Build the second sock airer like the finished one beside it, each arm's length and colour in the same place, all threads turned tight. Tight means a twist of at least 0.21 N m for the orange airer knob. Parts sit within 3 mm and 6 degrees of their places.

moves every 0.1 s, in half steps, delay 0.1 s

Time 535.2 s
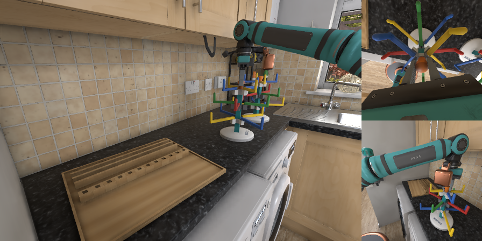C518 R568525460500600501530500595028

hold
R505496496500500500500
hold
R505496496500500500513
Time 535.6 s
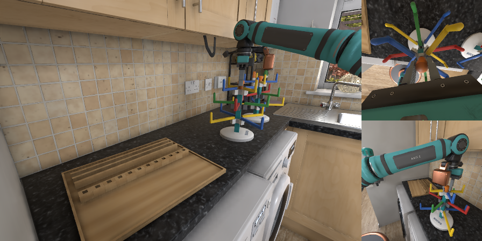C518 R568525460499600501535500594028

hold
hold
hold
R500500500500496500500
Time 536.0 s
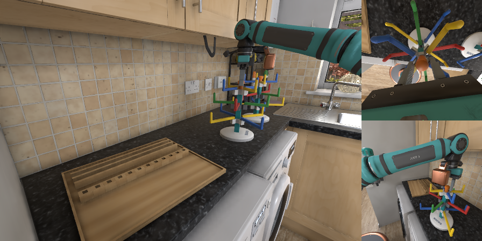C518 R569525460499600501536500593041

R501498497500478500500
R501498497500456500500
R501498497500424500500
R501498498502398499500
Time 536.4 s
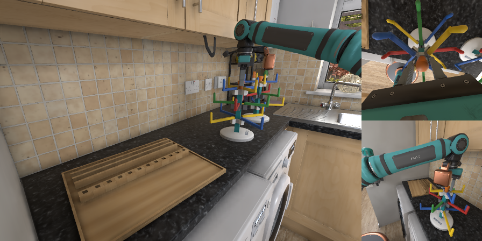C518 R569525460499600500523500597041

R502498498502378500500
R502498498502370500500
R502496498502368500500
R503498499501366498500
